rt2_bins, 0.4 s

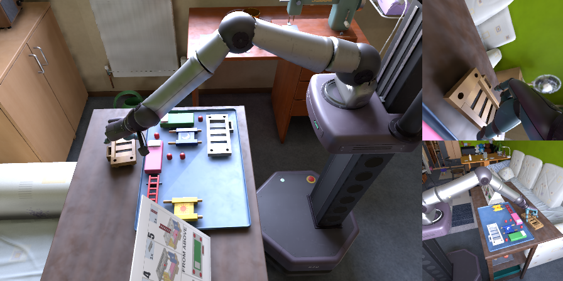R 786 -13 40, 10 -46 -88, 98 17 2, 69, tips 15 -10 124, 15 104 124, 6 44 67, -10 42 59, -21 39 54. Base. Camera 478 681 872, -1 -63 -77, -100 2 -1

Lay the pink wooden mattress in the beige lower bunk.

0 127 128 136 128 128 128 69 128 127 128 128 127 128 128 128 132 128 126 130 128 128 129 128 128 128
